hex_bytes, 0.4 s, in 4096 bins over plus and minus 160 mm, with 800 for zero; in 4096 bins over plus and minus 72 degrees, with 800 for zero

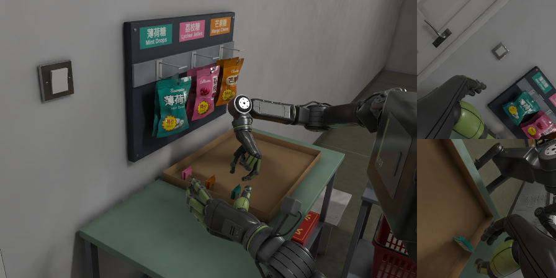R 139 591 1040, -41 86 -29, 82 21 -53, 33, tips 15 22 124, 23 70 125, 6 70 125, -10 41 66, -21 39 60. L 52 409 658, -6 -2 100, 99 10 6, 96, tips 15 12 123, 21 -106 124, 4 -106 125, -13 -107 122, -28 -104 102. Base. Camera 699, 3 41 91, 100 -6 0

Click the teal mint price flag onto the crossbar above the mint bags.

85781F8B9800800800C788088637E58007CB7F18007BF7F18008007E4800800800800800800800800800000800800800800800800800800800800800800800800800800800800
